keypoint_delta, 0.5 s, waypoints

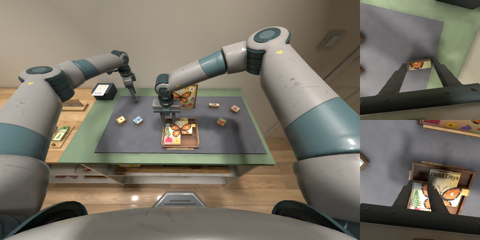R -62 552 402, 0 100 0, 100 0 -1, 42. L -317 562 644, 0 100 0, -33 0 94, 78. Base. Head 0 52. Camera 608, 0 79 61, 100 0 0

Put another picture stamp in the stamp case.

R500500501485500498515500498 L500498501508500476492500520 B500500500
